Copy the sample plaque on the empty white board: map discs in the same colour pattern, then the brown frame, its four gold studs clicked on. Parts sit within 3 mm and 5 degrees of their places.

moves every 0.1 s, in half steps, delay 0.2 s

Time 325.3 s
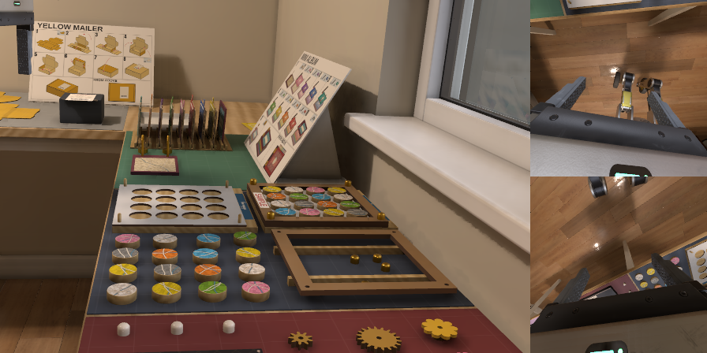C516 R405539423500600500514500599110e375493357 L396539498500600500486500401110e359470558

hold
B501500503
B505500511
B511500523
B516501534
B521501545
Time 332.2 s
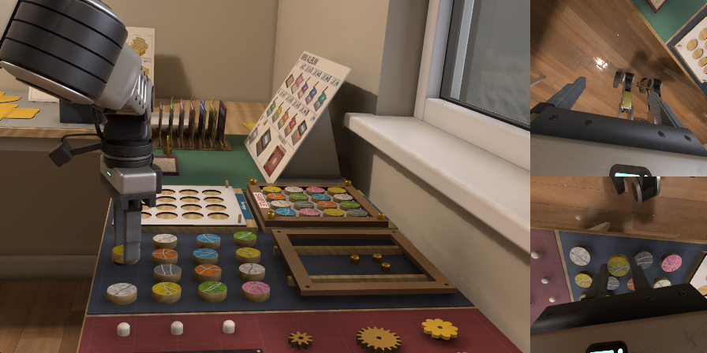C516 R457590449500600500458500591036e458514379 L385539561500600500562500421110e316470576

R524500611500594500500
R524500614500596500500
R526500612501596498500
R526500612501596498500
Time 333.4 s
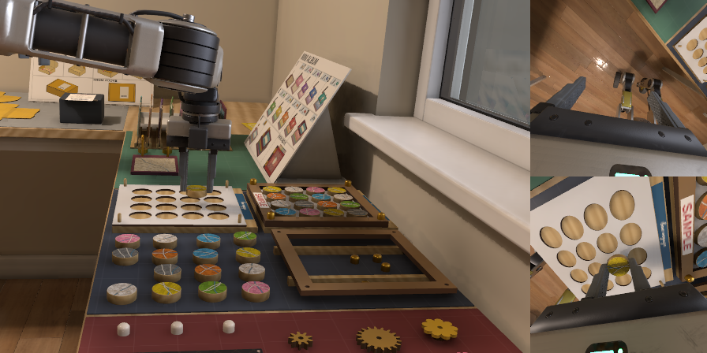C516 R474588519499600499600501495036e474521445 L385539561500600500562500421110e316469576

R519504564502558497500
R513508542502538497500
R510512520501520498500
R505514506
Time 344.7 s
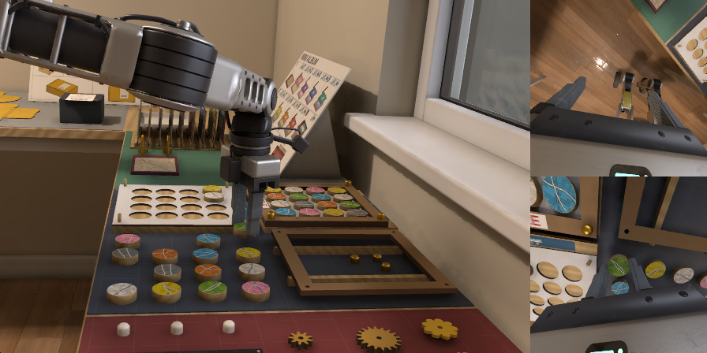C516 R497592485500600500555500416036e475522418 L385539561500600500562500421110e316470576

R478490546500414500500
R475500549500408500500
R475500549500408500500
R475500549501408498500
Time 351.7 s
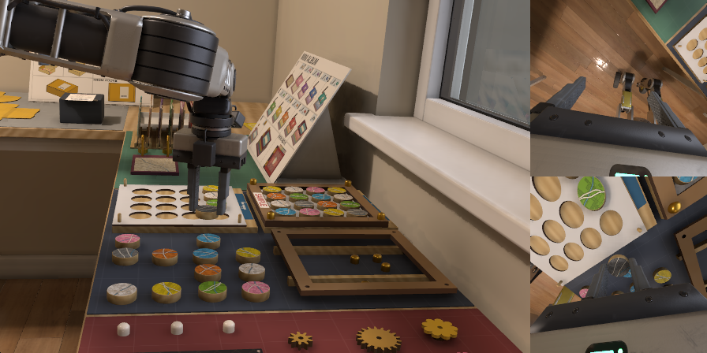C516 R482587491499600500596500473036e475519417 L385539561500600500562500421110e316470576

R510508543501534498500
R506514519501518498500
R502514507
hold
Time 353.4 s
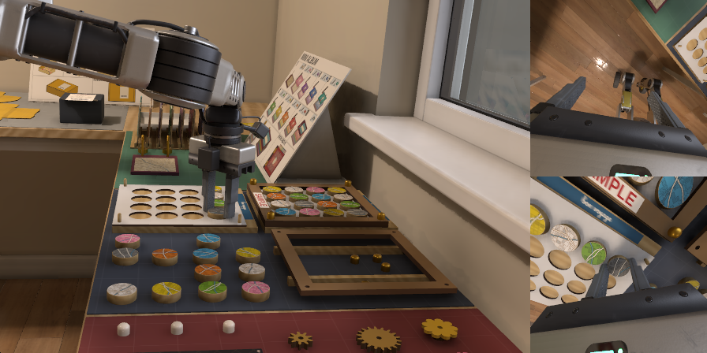C516 R485594504500600500581500442036e475524434 L385539561500600500562500421110e316470576

R500496500
R501480498
R503464492
R507472470500506500500
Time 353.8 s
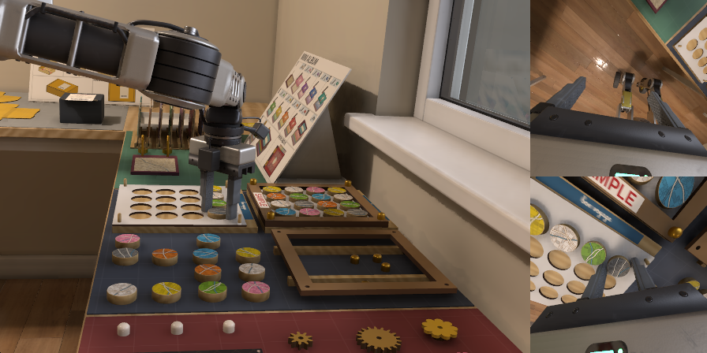C516 R485594504500600500581500442045e475524434 L385539561500600500562500421110e316470576

R517488445500510500500
R524498418500516500500e501488423
R528500400500520500500e496484409
R531500393500520500500
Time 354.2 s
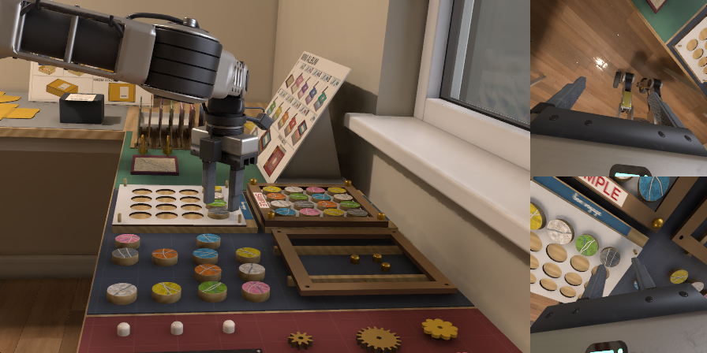C516 R486589500500600500580500440045e476521427 L385539561500600500562500421110e316470576

R532502391500520500500
R531502393499520502500
R531500393499522502500
R529500392500522500500
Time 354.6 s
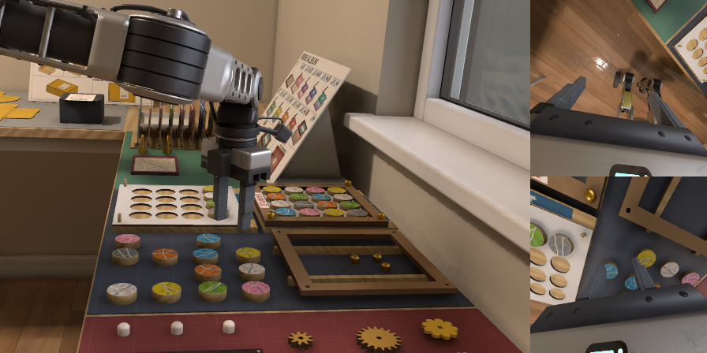C516 R492589475500600500569500428045e473519407 L385539561500600500562500421110e316470576

R528500393500520500500
R528500400500518500500
R527504415498516499500
R518514436497512500500
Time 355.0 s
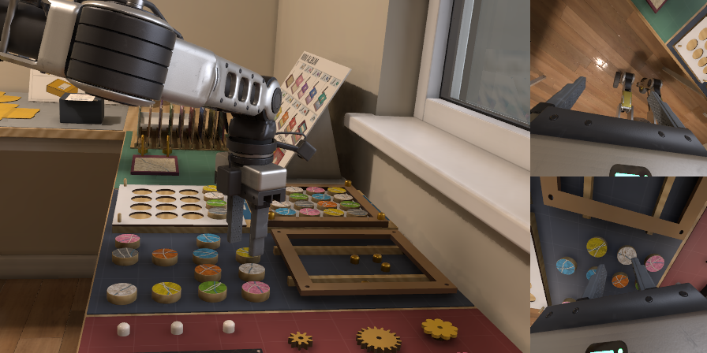C516 R498589452500600501557500418045e466516390 L385539561500600500562500421110e316470576

R511522458499508502500
R506522479
R503516492500502500500
R501508498
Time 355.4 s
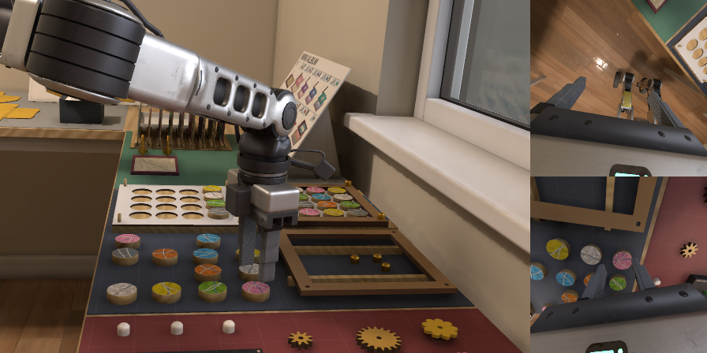C516 R502591438500600500550500413045e461515383 L385539561500600500562500421110e316470576

hold
hold
hold
R499510502
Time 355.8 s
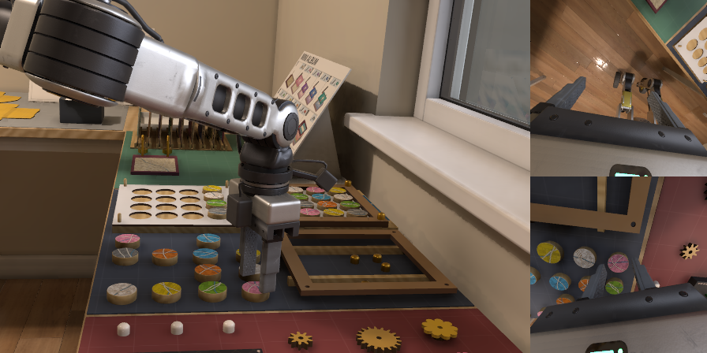C516 R503594437500600500549500413045e461515383 L385539561500600500562500421110e316469576

R499520502
R500520500
R500510500500500500460
R500502500500500500460
R500500500500500500463
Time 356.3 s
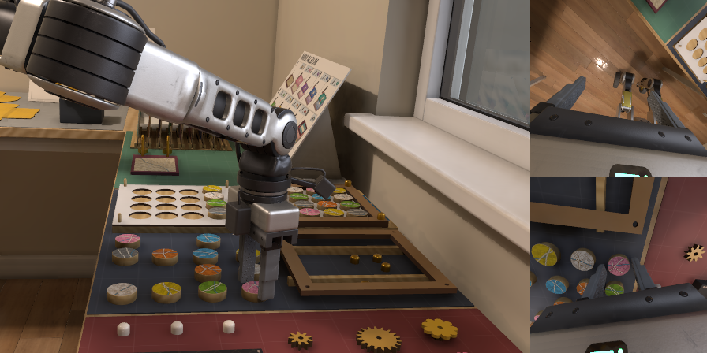C516 R502597437499600500549500413045e462516383 L385539561500600500562500421110e316469576

hold
R500498500
R500480503
R498462509501494498500
R489456532501480498500
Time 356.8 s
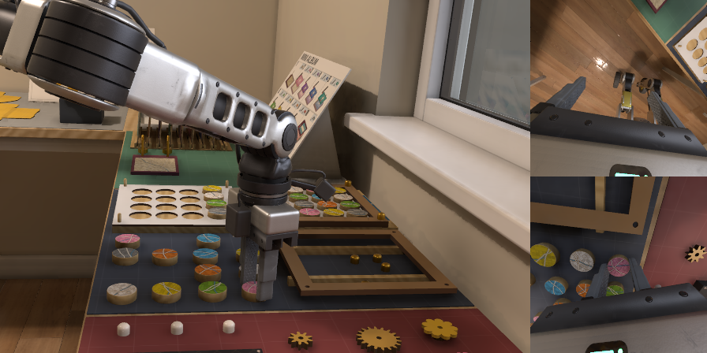C516 R502597437499600500549500413036e462516384 L385539561500600500562500421110e316469576

R478462559500464500500
R467476590499448502500e533502550
R460492610499436502500e539508567
R456498617500432500500e541510581
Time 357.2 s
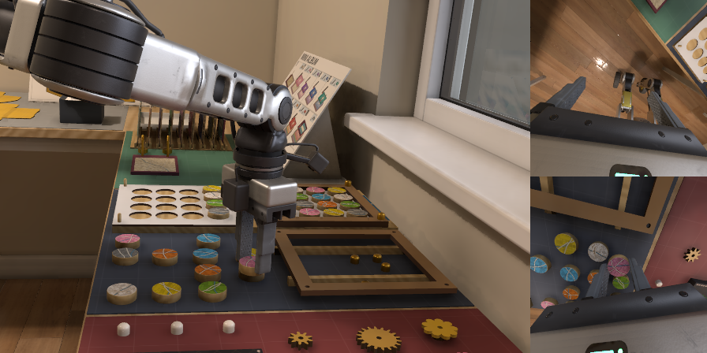C516 R501590442500600501557500418036e463515385 L385539561500600500562500421110e316469576

R455502616500430500500
R456500617501430498500
R456500617502430501500
R456500617500432500500
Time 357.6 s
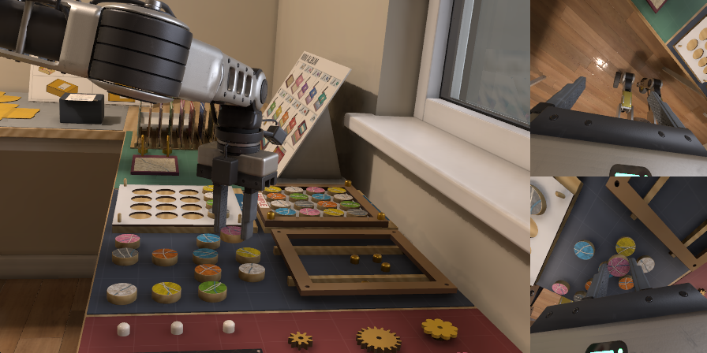C516 R492588468500600499591500459036e471517401 L385539561500600500562500421110e316470576

R458500619500432500500
R458500619503430500500
R456500617503430500500
R456498617501430498500
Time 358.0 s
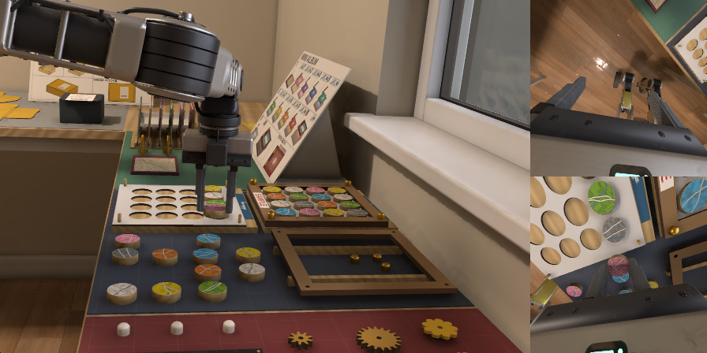C516 R483588493500600499600500509036e476520423 L385539561500600500562500421110e316470576

R458498616500432500500e475496619
R459500607502436501500
R463500595503444500500
R473506570501458498500
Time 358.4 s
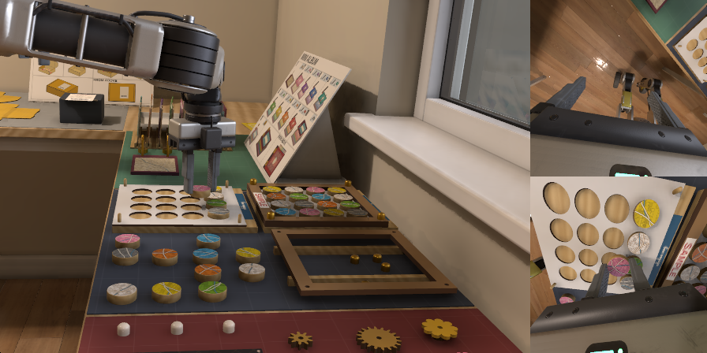C516 R475588515500600499585500552036e473521448 L385539561500600500562500421110e316470576

R483508545500474500500
R493512522500486500500
R497512508
R500510500
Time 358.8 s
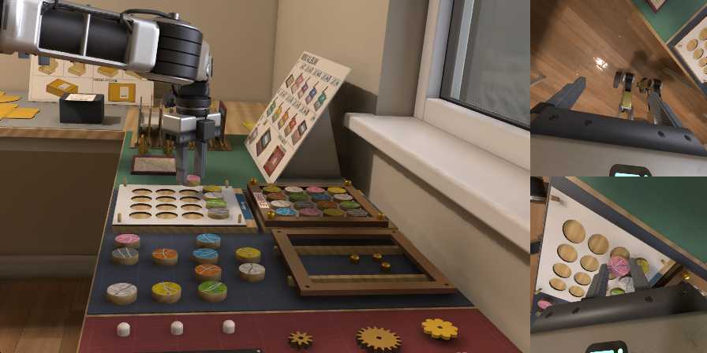C516 R468588534500600499560501580036e467521463 L385539561500600500562500421110e316470576

hold
hold
hold
R500508500
